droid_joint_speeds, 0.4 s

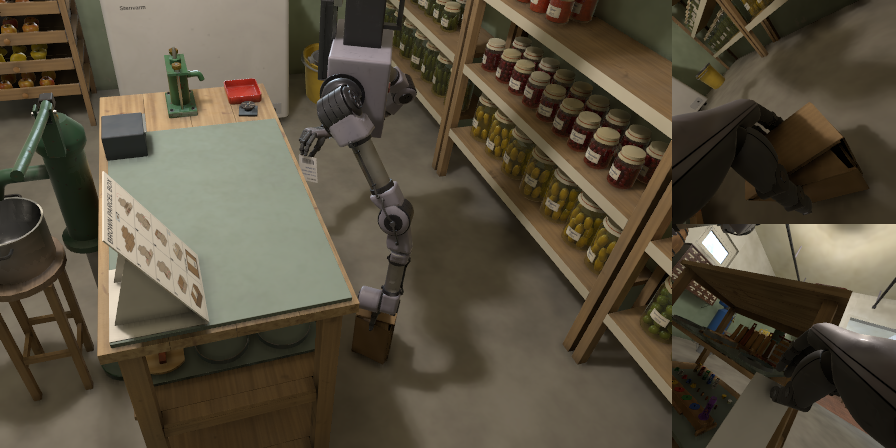R joints -46 28 90 -38 68 47, 180 -232 504, 35 71 -61, 42 46 78, 21, tips 15 27 124, 22 63 125, 5 63 125, -11 40 66, -27 38 59. L joints -40 16 41 -91 50 -1, -141 277 203, 1 0 -100, 20 98 0, 96, tips 15 12 123, 26 -104 125, 5 -107 126, -16 -107 122, -40 -101 104. Torso joints 149. Base. Camera -38 1559 1726, 4 -75 -66, -99 -10 6

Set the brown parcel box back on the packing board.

[0.00, 0.00, 0.00, 0.00, 0.00, 0.00, 0.78, 0.000, 0.000, 0.000, 0.000, 0.000, 0.000, 0.000, 0.000, 0.000, 0.000, 0.000, 0.000, 0.000, 0.000, 0.000, 0.11, -0.02, -0.20, 0.04, 0.00, -0.12, 0.00, 0.000, 0.000, 0.000, 0.000, 0.000, 0.000, 0.000, 0.000, 0.000, 0.000, 0.000, 0.000, 0.000, 0.000, 0.000, 0.000, 0.000, 0.000, 0.000]
